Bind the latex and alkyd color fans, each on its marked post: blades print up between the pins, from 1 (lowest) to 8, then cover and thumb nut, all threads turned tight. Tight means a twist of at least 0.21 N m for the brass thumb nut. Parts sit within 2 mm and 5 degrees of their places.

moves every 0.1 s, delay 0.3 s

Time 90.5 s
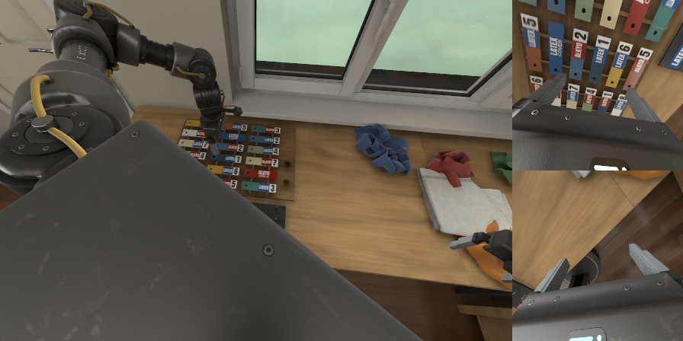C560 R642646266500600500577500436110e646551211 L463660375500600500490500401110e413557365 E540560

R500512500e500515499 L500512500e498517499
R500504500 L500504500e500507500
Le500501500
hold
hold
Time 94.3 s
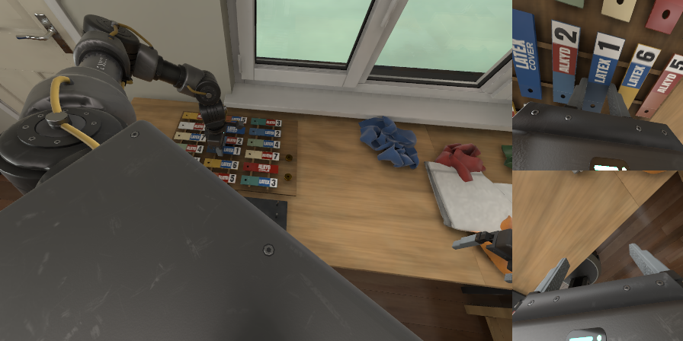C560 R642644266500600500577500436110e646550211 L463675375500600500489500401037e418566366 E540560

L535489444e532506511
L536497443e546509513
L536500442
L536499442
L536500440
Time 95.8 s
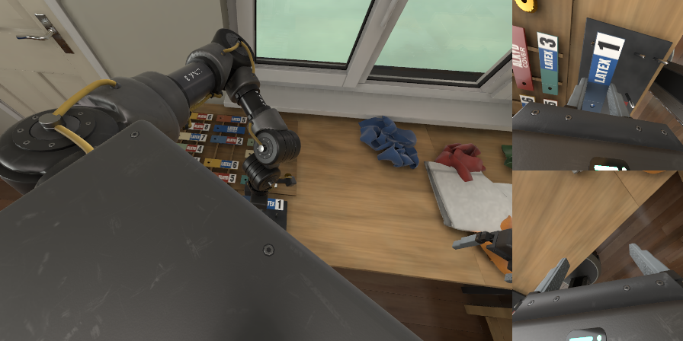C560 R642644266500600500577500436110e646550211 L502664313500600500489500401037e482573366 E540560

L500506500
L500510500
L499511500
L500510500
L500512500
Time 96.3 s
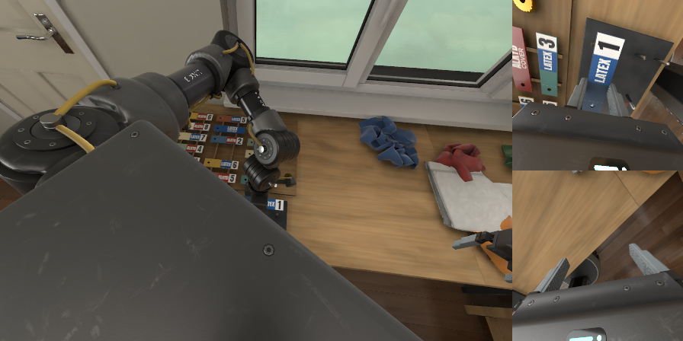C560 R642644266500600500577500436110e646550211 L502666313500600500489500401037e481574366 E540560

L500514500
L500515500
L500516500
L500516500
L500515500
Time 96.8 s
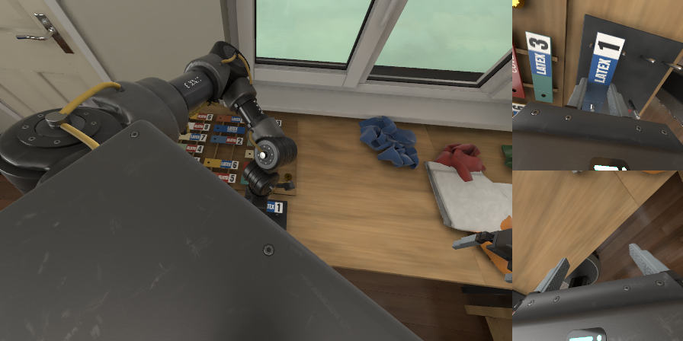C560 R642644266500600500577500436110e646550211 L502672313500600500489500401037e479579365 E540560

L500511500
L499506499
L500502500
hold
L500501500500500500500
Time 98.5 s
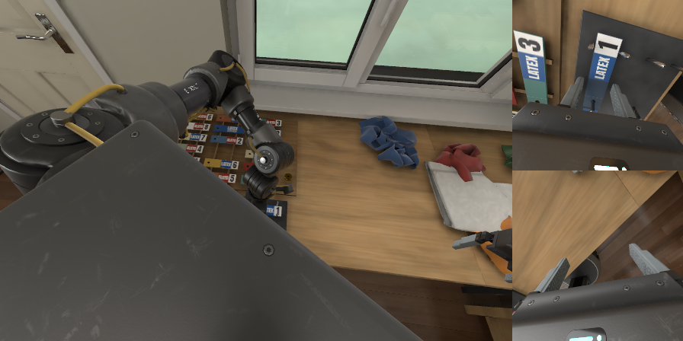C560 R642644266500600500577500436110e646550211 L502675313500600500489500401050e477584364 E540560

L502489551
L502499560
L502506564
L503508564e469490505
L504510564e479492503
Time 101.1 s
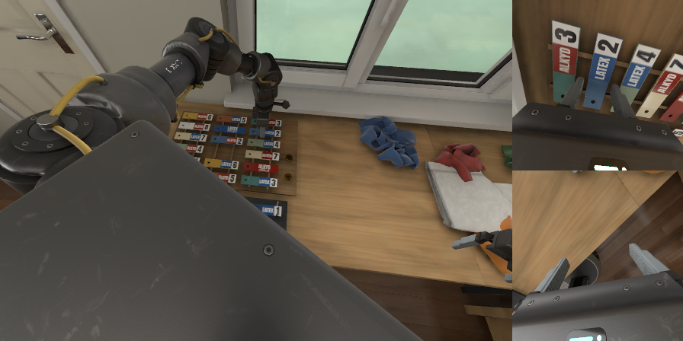C560 R642644266500600500577500436110e646550211 L507676401500600500489500401050e468570370 E540560

hold
L500500500500500500478
hold
hold
hold
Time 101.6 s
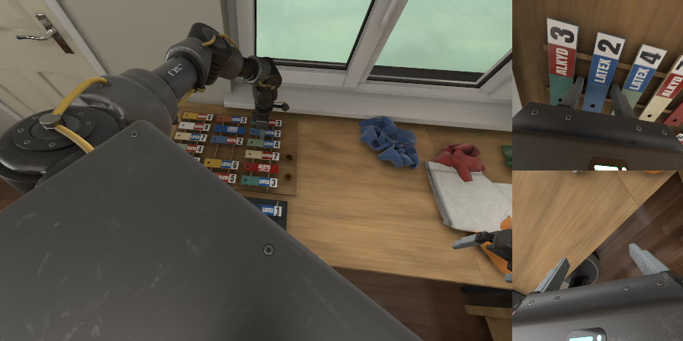C560 R642644266500600500577500436110e646550211 L506679401500600500489500401050e469572370 E540560

hold
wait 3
L500492500
L500483498
L500470491
L498462480
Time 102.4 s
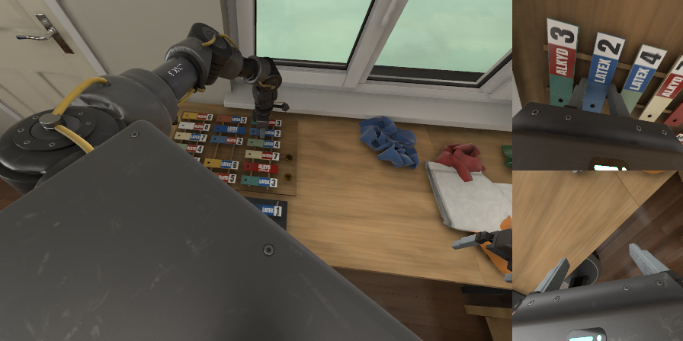C560 R642644266500600500577500436110e646550211 L506679401500600500489500401037e469572370 E540560

L498467461e473473507
L497479443
L496491433
L496497432
L496500431
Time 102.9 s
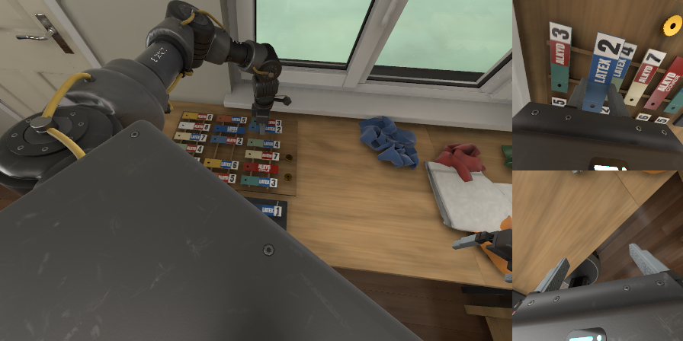C560 R642644266500600500577500436110e646550211 L506665393500600501489501401037e459561373 E540560

L497501431e507506499
L497501431e517507498
L497501431
L496500431
L496500432
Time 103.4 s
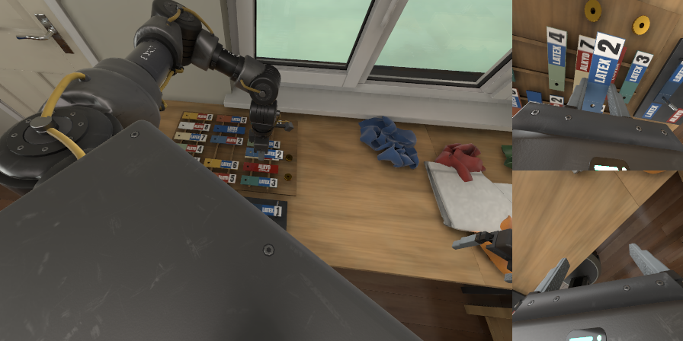C560 R642644266500600500577500436110e646550211 L504663362500600501489501401037e455562373 E540560

L497502436
L497504444
L498507461e536516486
L499508478
L499506491
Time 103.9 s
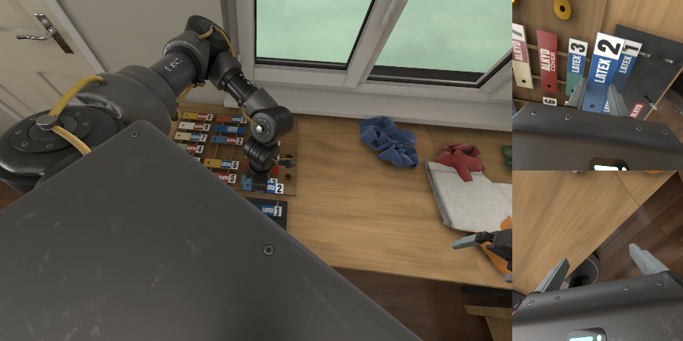C560 R642644266500600500577500436110e646550211 L503663324500600500489500401037e471570370 E540560

hold
hold
hold
L501502500
L501505500
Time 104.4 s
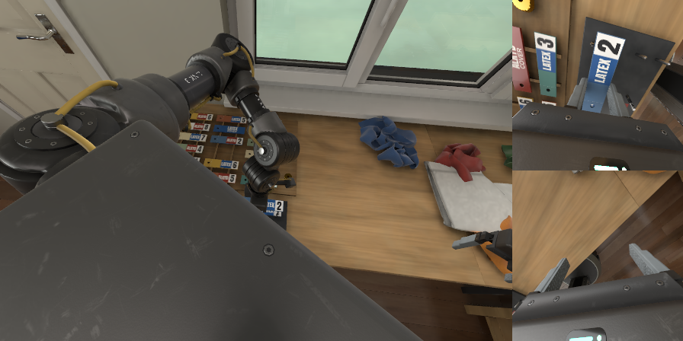C560 R642644266500600500577500436110e646550211 L502666313500600500489500401037e481575366 E540560

L500507500
L499509500
L499513500
L500518501
L500521500
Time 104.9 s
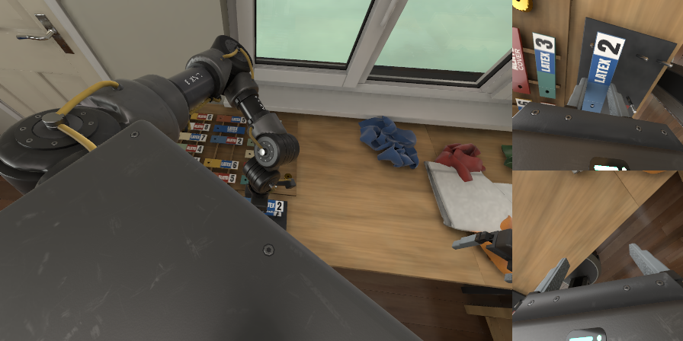C560 R642644266500600500577500436110e646550211 L502668313500600500489500401037e481576365 E540560

L500520500
L500514500
L500507500
L500503500
hold
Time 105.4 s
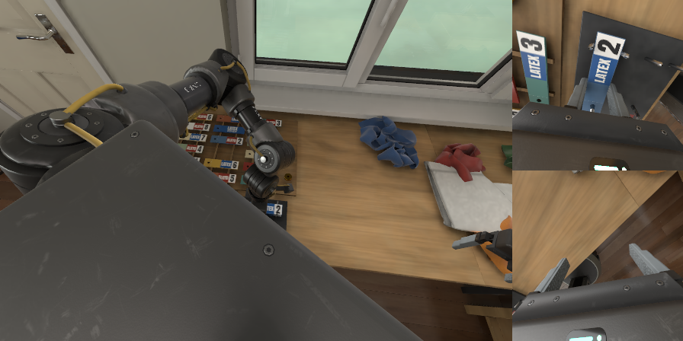C560 R642644266500600500577500436110e646550211 L502676313500600500489500401037e477583364 E540560

hold
hold
L500501500500500500513
hold
hold
hold
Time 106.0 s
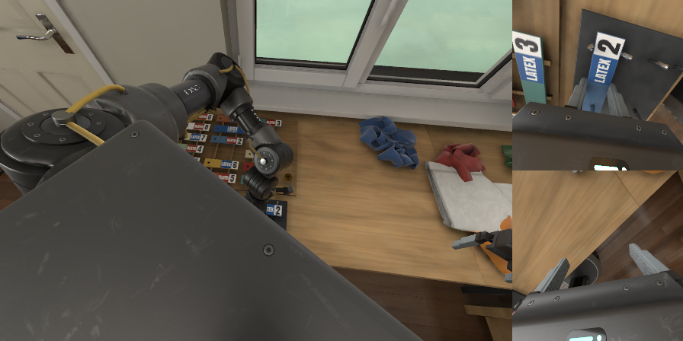C560 R642644266500600500577500436110e646550211 L502678313500600500489500401037e477585364 E540560

L500497500
L500491500
L500481500
L500469500
L499466508e504469510
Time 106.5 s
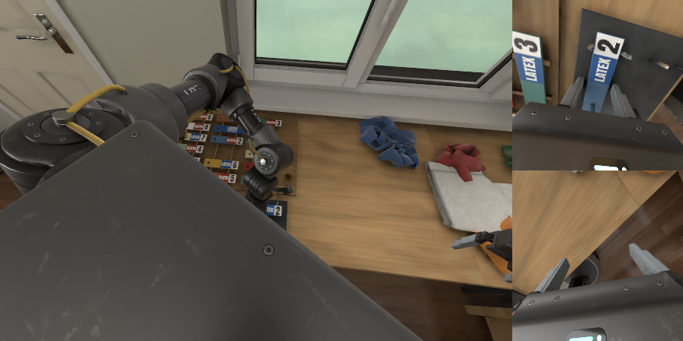C560 R642644266500600500577500436110e646550211 L502678313500600500489500401050e477585363 E540560

L498470522
L496483538
L495499549
L494515550
L495524542
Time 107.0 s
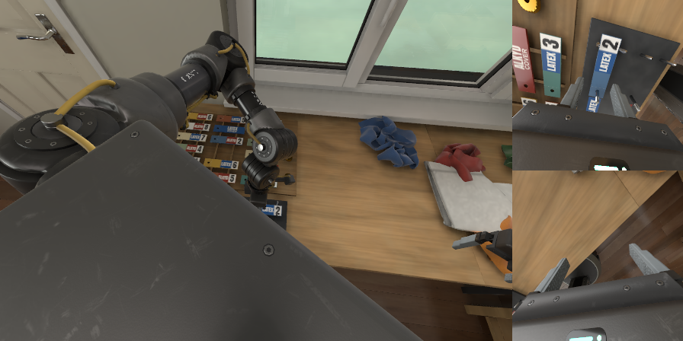C560 R642644266500600500577500436110e646550211 L502666315500600500488500401050e477573368 E540560

L497524529
L499518518
L499510509
hold
hold
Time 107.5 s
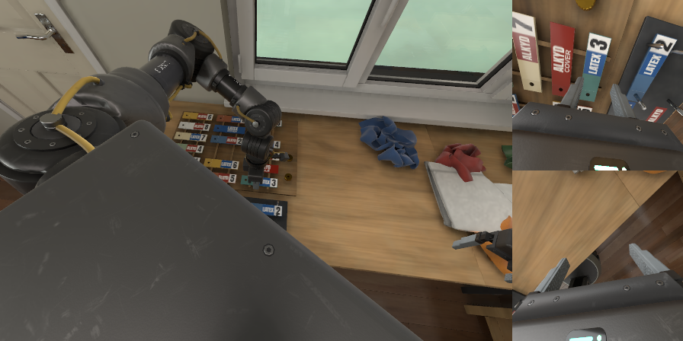C560 R642644266500600500577500436110e646550211 L500670337500600500489500401050e458571371 E540560

hold
hold
hold
hold
L501500499
hold
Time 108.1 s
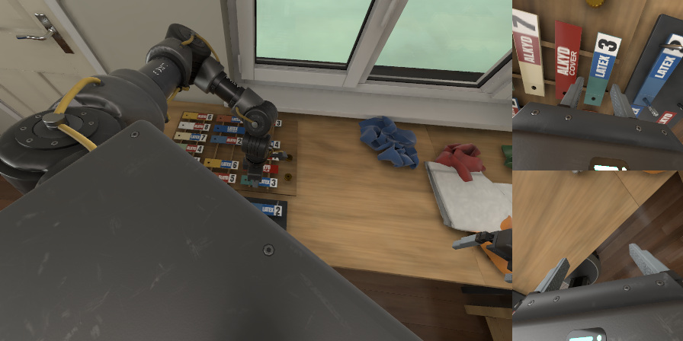C560 R642644266500600500577500436110e646550211 L499674341500600500489500401050e456573371 E540560

hold
hold
L500509500
L499516500
L499514500
L500507500
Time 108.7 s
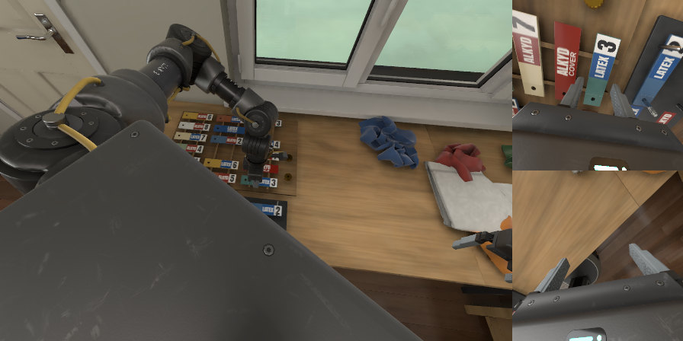C560 R642644266500600500577500436110e646550211 L500674341500600500489500401050e457573371 E540560

hold
hold
L500500500500500500478
hold
hold
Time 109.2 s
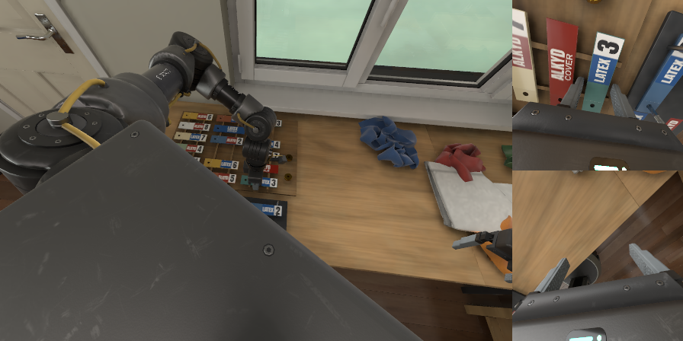C560 R642644266500600500577500436110e646550211 L500679340500600500489500401050e457576370 E540560

hold
hold
hold
L500493500e502493502
L500485499e502487504
L501471495
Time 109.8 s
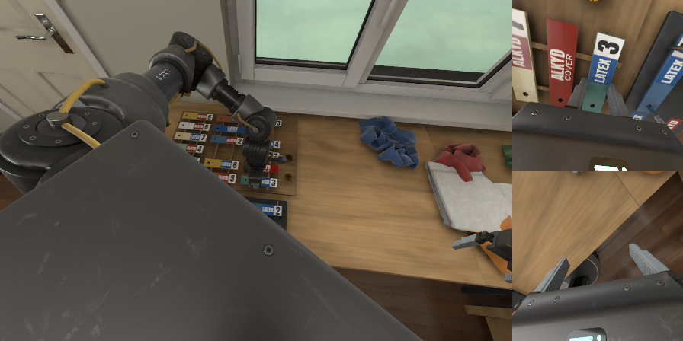C560 R642644266500600500577500436110e646550211 L500679340500600500489500401037e457576370 E540560

L501463486
L503467468
L505478450
L505491444
L505500450
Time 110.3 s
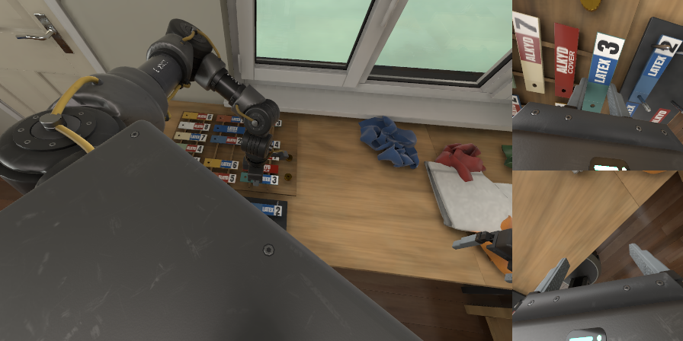C560 R642644266500600500577500436110e646550211 L500669338500600500489500401037e458569371 E540560

L503507464e538514486
L502509481
L500506492
L500502498
hold
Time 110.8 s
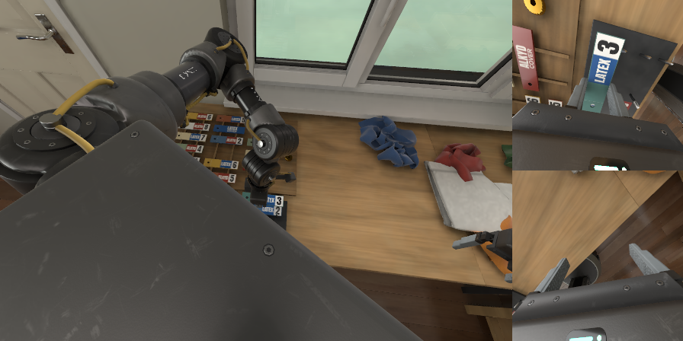C560 R642644266500600500577500436110e645550211 L502664316500600500489500401037e479573367 E540560

L500500500
hold
L500502500
L499504500
L499507500
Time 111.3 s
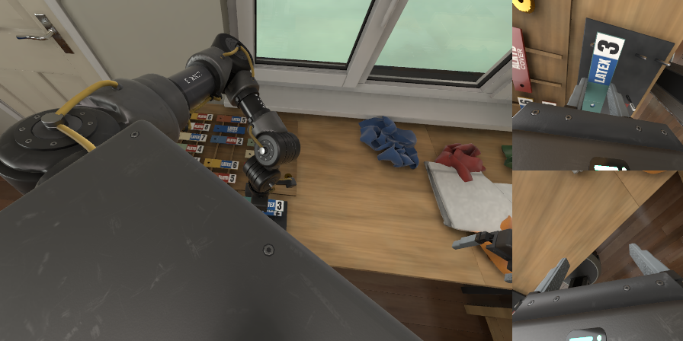C560 R642644266500600500577500436110e646550211 L502666313500600500489500401037e481575365 E540560

L500509500
L500513500
L500516500
L500519500
L500518500
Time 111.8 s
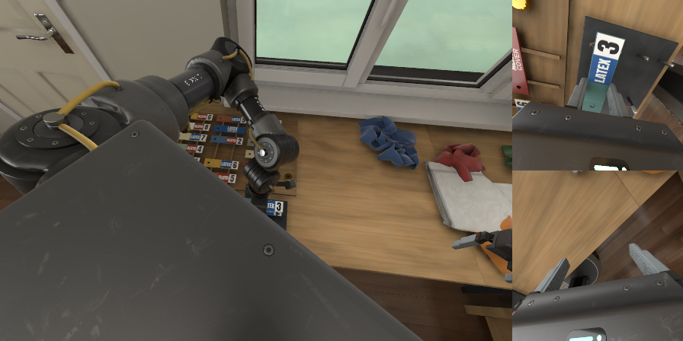C560 R642644266500600500577500436110e646550211 L502669313500600500489500401037e480577365 E540560

L500513500
L500507500
hold
hold
hold
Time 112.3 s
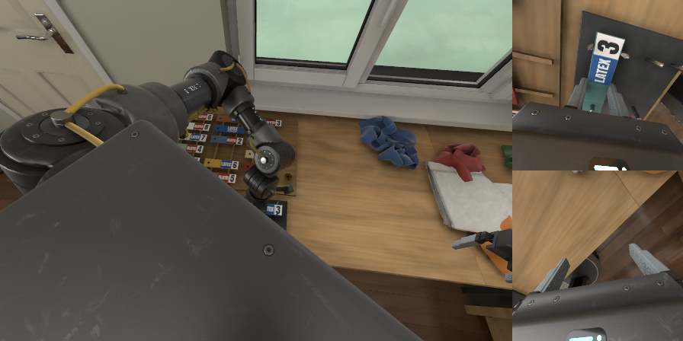C560 R642644266500600500577500436110e646550211 L502677313500600500489500401037e477584363 E540560

L500501500500500500513
hold
hold
hold
L500498500
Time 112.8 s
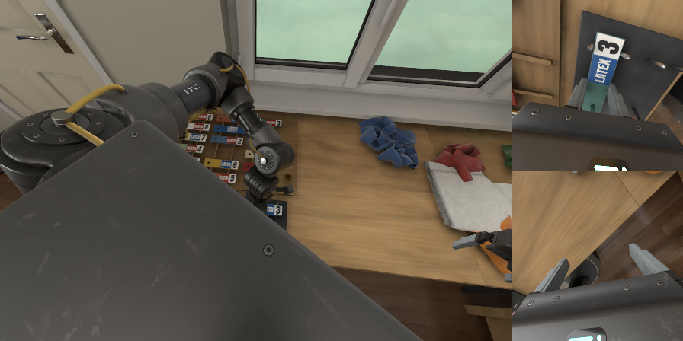C560 R642644266500600500577500436110e646550211 L502677313500600500489500401037e477584364 E540560

L500492500
L500483501
L500470504
L500462512
L501470531e480464517
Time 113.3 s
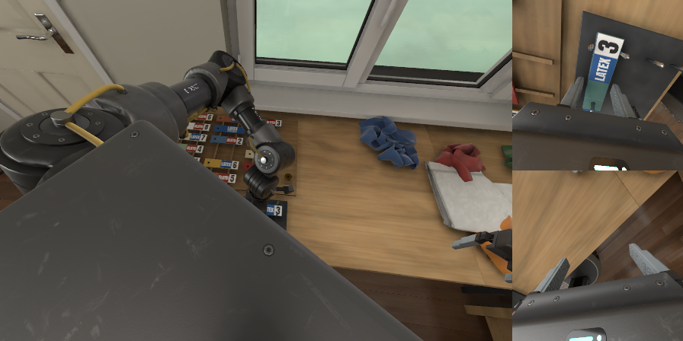C560 R642644266500600500577500436110e646550211 L502677313500600500489500401050e477584364 E540560

L501485551e460469518
L502499564e452479514
L502506568
L502511569
L503513568
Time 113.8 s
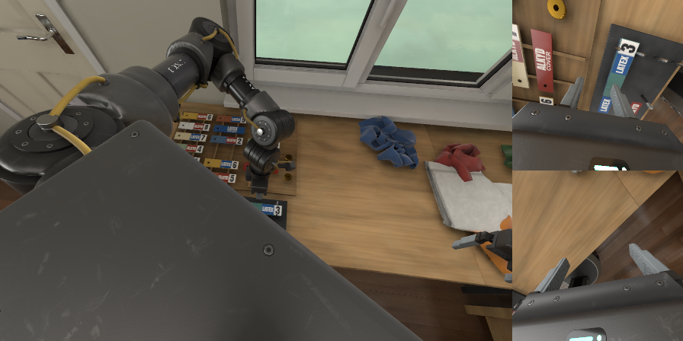C560 R642644266500600500577500436110e646550211 L503663328500600500489500401050e470569370 E540560

L503514568
L502514568e495497501
L502513563
L502511557
L501509541
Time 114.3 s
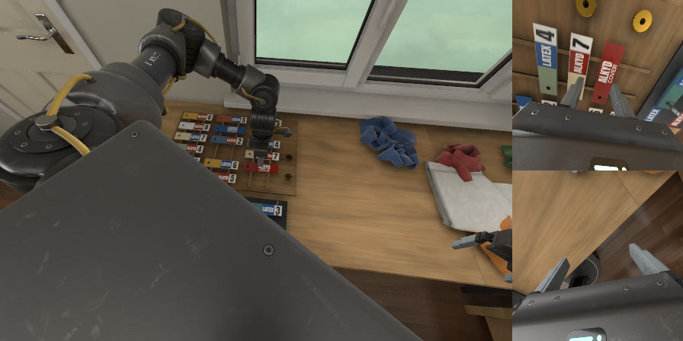C560 R642644266500600500577500436110e646550211 L504669363500600499489499401050e454566373 E540560

L501506525
L501503512
L500501504501501500500
hold
hold
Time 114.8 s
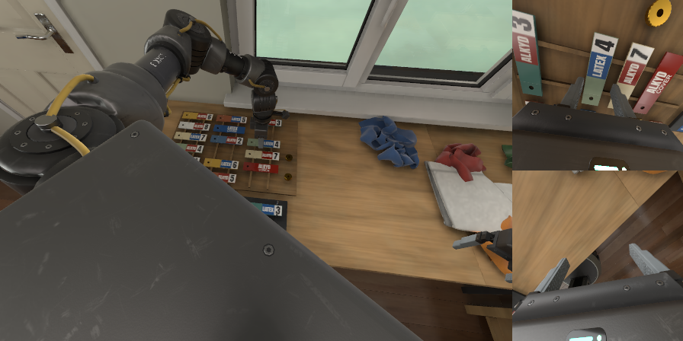C560 R642644266500600500577500436110e646549211 L505673385500600499489499401050e458566372 E540560

L500509499
L500516499500499500500
L500515499
L501507501
L500502500
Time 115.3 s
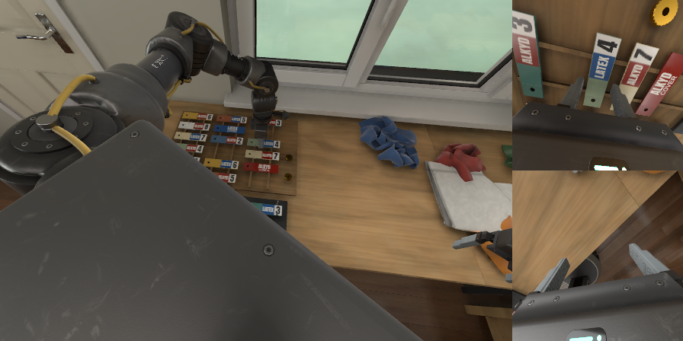C560 R642644266500600500577500436110e646549211 L505676386500600500488500401050e458567372 E540560

hold
L499500500500500500478
L500500500
L500500500
hold
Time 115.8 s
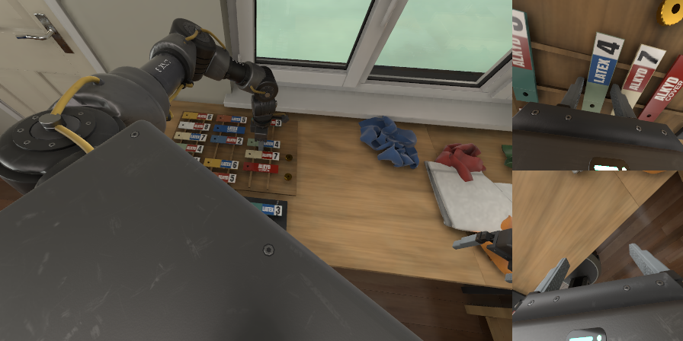C560 R642644266500600500577500436110e646550211 L505679386500600500488500401050e460570371 E540560

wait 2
L500493500
L500484498
L500470492
L499461481e485474505
L499466462e487477504
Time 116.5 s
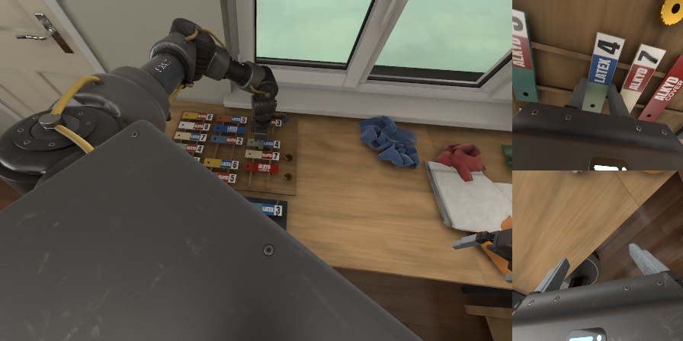C560 R642644266500600500577500436110e646549211 L505678386500600500488500401037e459570371 E540560

L498479444
L497491434
L498497432
L498500431
L498501432e522511498
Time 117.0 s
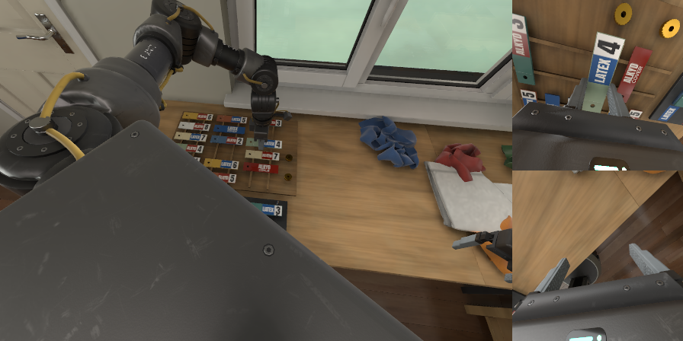C560 R642644266500600500577500436110e646550211 L504664375500600501488501401037e453561373 E540560

L497500433e532512495
L497500434e541514492
L498502437
L499504445e551515485
L499507462e541508487
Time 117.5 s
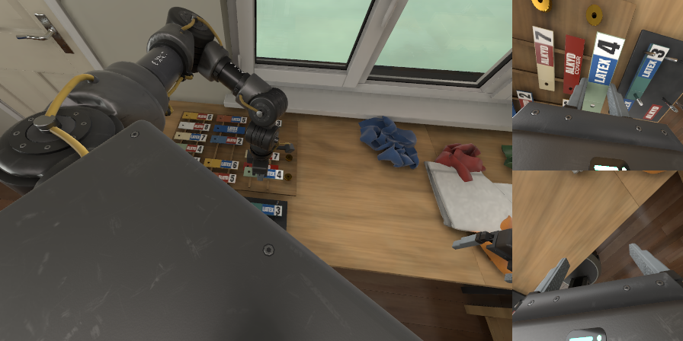C560 R642644266500600500577500436110e646550211 L503663337500600500489501401037e462566372 E540560

L499508479e525504491
L499506492
hold
hold
hold
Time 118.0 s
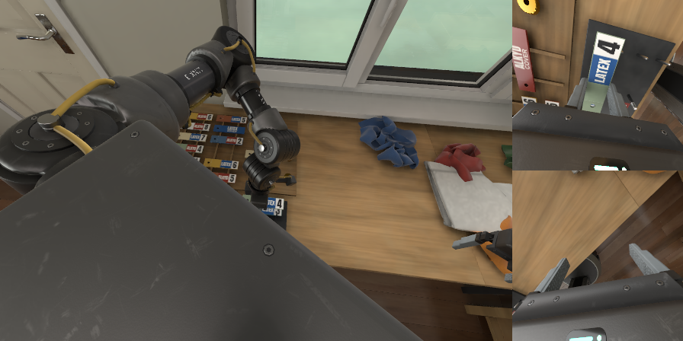C560 R642644266500600500577500436110e645550211 L502665313500600500488500401037e483572366 E540560

L500502500
L500504500
L500507500
L500508500
L499512500
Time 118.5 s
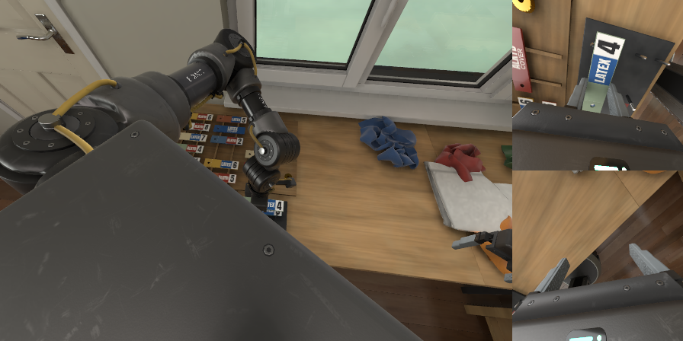C560 R642644266500600500577500436110e646550211 L502666313500600500488500401037e483573366 E540560

L500515500
L500516500
L500516500
L500512500
L500507500
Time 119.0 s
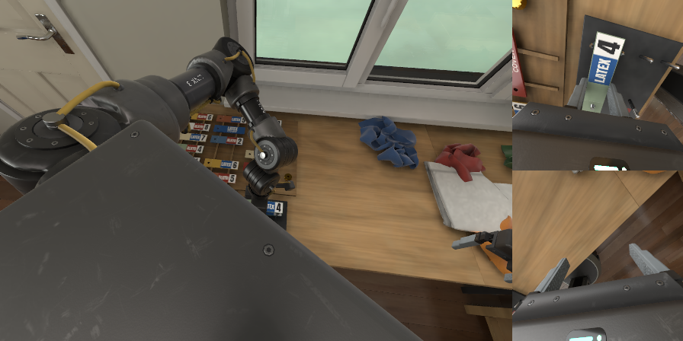C560 R642644266500600500577500436110e646550211 L502671313500600500488500401037e481578365 E540560

hold
hold
L500501500500500500513
hold
hold
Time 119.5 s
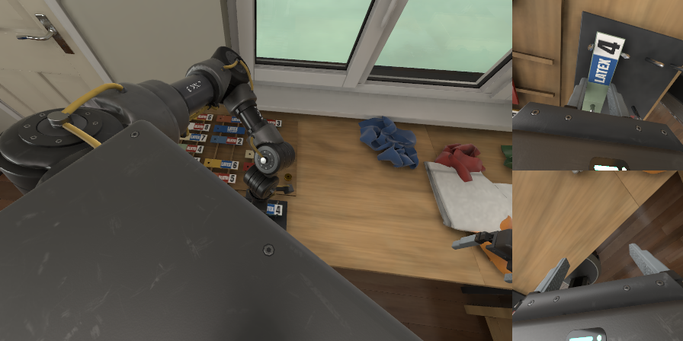C560 R642644266500600500577500436110e646550211 L502677313500600500488500401037e480581364 E540560

hold
L499498499
L499492499
L500484501
L499472506
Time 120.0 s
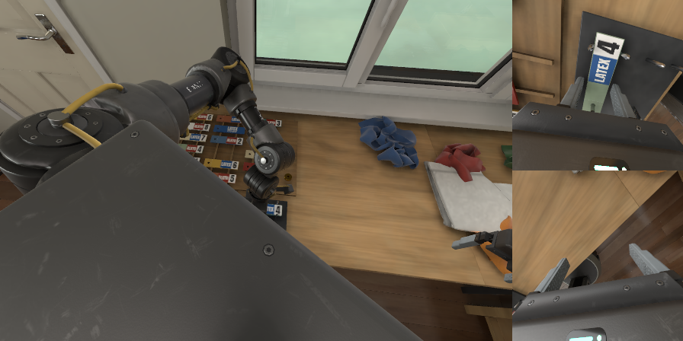C560 R642644266500600500577500436110e646550211 L502677313500600500488500401050e479582364 E540560

L496464513e496466512
L490471530e471466518
L485486547e446474519
L481498560e431481516
L479503564e433485509
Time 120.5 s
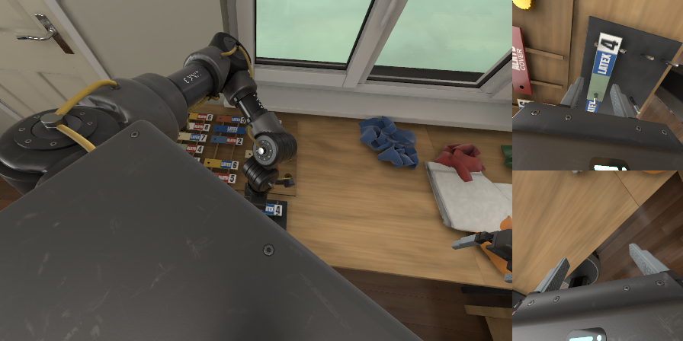C560 R642644266500600500577500436110e646550211 L501666315500600500488500401050e479573367 E540560

L480506564e441487504
L480507564e449490500
L480508564e459492498
L480508564e469495497
L480508565e477496497
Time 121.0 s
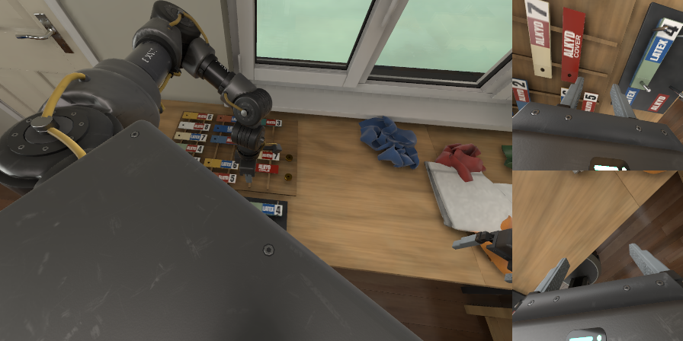C560 R642644266500600500577500436110e646550211 L494663340500600500488500401050e450562373 E540560

L480508564e487498498
L480508563e494498499
L481507563e502501500
L481507563e510503501
L481508563
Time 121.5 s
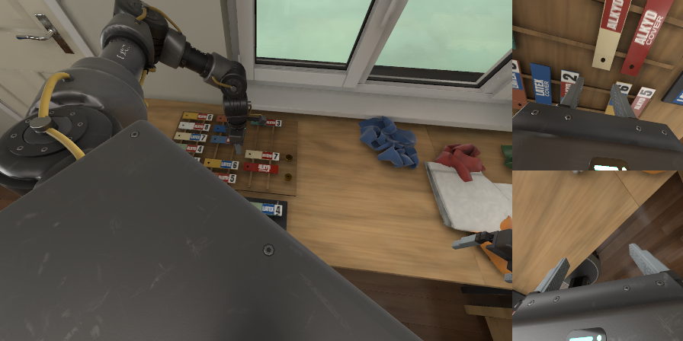C560 R642644266500600500577500436110e646550211 L482668377500600499488499401050e435560372 E540560

L482508559501499500500
L484507552
L488505538
L493503524
L498502511
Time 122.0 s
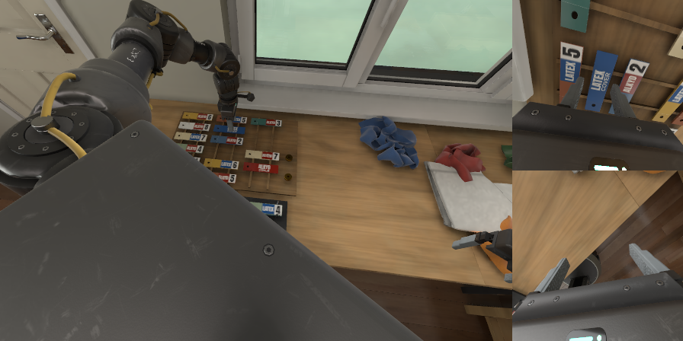C560 R642644266500600500577500436110e646550211 L472672409500600499489499401050e441563372 E540560

L500501503
hold
hold
L500509500
L500517500
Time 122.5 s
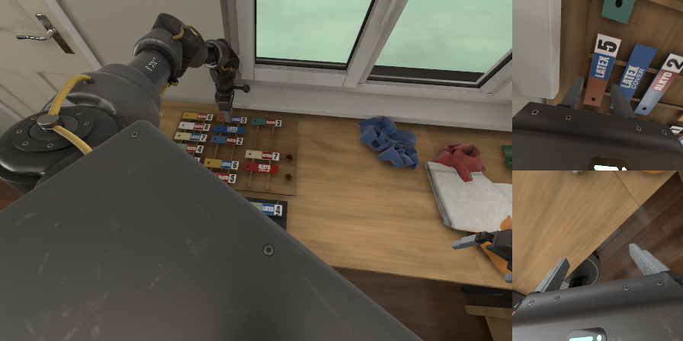C560 R642644266500600500577500436110e646550211 L469674421500600500489500401050e450568372 E540560

L500515499500501500500
L500507500
L500502500500500500500
hold
hold
